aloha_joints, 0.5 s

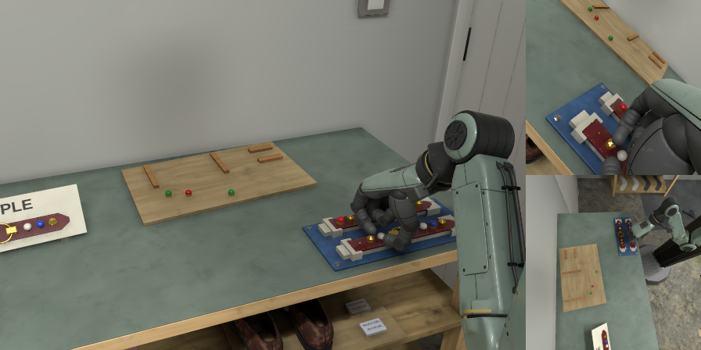R joints 42 -6 139 23 -102 -27, 405 -173 884, 1 0 -100, 100 -8 1, 8, tips 23 37 129, 24 76 131, 8 52 89, -13 48 79. Torso joints 598. Base. Camera -10 431 1393, 68 -56 -48, -64 -77 -1
[0.741, -0.097, 2.431, 0.393, -1.777, -0.470, 0.07, 0.023, 0.037, 0.129, 0.024, 0.076, 0.131, 0.008, 0.052, 0.089, -0.013, 0.048, 0.079, 0.598, 0.000, 0.000, 0.000]

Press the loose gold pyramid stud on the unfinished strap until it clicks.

[0.739, -0.125, 2.396, 0.386, -1.723, -0.493, 0.07, 0.023, 0.037, 0.129, 0.024, 0.076, 0.131, 0.008, 0.052, 0.089, -0.013, 0.048, 0.080, 0.598, 0.000, 0.000, 0.000]
